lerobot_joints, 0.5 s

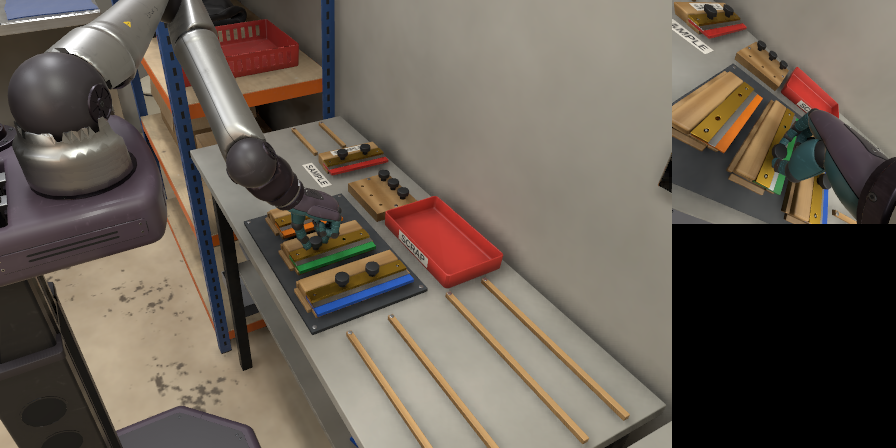R joints -52 84 -52 134 156 64 -108, 406 -7 904, 0 0 -100, 100 0 0, 11, tips 15 28 125, 15 64 125, 6 45 69, -10 41 62, -22 41 56. Torso joints 838. Base. Camera 76 -731 1552, 36 71 -61, 89 -46 0
{"j1.pos": -52.2, "j2.pos": 83.5, "j3.pos": -51.7, "j4.pos": 134.1, "j5.pos": 156.2, "j6.pos": 63.6, "j7.pos": -107.7, "grip.pos": 12, "thumb_x.pos": 14.8, "thumb_y.pos": 28.1, "thumb_z.pos": 124.7, "index_x.pos": 15.1, "index_y.pos": 63.8, "index_z.pos": 125.2, "middle_x.pos": 6.2, "middle_y.pos": 44.8, "middle_z.pos": 69.0, "ring_x.pos": -9.6, "ring_y.pos": 41.2, "ring_z.pos": 62.5, "little_x.pos": -21.8, "little_y.pos": 40.7, "little_z.pos": 55.9, "t1.pos": 838.3, "forward.pos": 0.0, "left.pos": 0.0, "turn_left.pos": 0.0}

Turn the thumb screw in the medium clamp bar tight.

{"j1.pos": -52.3, "j2.pos": 83.4, "j3.pos": -51.8, "j4.pos": 134.1, "j5.pos": 156.1, "j6.pos": 63.5, "j7.pos": -107.6, "grip.pos": 11, "thumb_x.pos": -0.8, "thumb_y.pos": 30.5, "thumb_z.pos": 124.5, "index_x.pos": 30.5, "index_y.pos": 62.8, "index_z.pos": 125.2, "middle_x.pos": 6.1, "middle_y.pos": 44.7, "middle_z.pos": 68.2, "ring_x.pos": -9.7, "ring_y.pos": 41.2, "ring_z.pos": 62.6, "little_x.pos": -21.6, "little_y.pos": 40.7, "little_z.pos": 56.0, "t1.pos": 838.3, "forward.pos": 0.0, "left.pos": 0.0, "turn_left.pos": 0.0}
